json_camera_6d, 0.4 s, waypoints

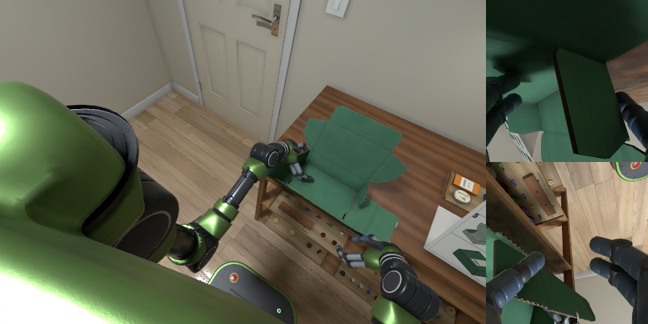R 334 264 678, -29 12 95, -82 47 -31, 44, tips 0 -31 145, 12 30 146, -12 30 146. L 256 12 846, 75 43 50, 24 -89 40, 89, tips 0 53 145, 12 -53 147, -12 -53 147. Base. Head 33 57. Camera 1550, 0 -54 -84
{"right": {"position": [0.334, 0.264, 0.678], "rotation": [0.489, 0.872, 0.035, -0.824, 0.474, -0.309], "gripper": 0.044, "thumb": [0.000, -0.031, 0.145], "index": [0.012, 0.030, 0.146], "middle": [-0.012, 0.030, 0.146]}, "left": {"position": [0.256, 0.012, 0.846], "rotation": [-0.616, 0.178, 0.767, 0.239, -0.886, 0.398], "gripper": 0.089, "thumb": [0.000, 0.053, 0.145], "index": [0.012, -0.053, 0.147], "middle": [-0.012, -0.053, 0.147]}, "base": [0.000, 0.000, 0.000], "head": [0.570, 0.997]}

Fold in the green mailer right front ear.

{"right": {"position": [0.362, 0.209, 0.695], "rotation": [0.489, 0.872, 0.034, -0.825, 0.474, -0.308], "gripper": 0.045, "thumb": [0.000, -0.031, 0.145], "index": [0.012, 0.031, 0.146], "middle": [-0.012, 0.031, 0.147]}, "left": {"position": [0.255, 0.018, 0.853], "rotation": [-0.619, 0.163, 0.768, 0.239, -0.893, 0.382], "gripper": 0.089, "thumb": [0.000, 0.051, 0.146], "index": [0.012, -0.057, 0.147], "middle": [-0.012, -0.052, 0.147]}, "base": [0.000, 0.000, 0.000], "head": [0.570, 0.997]}
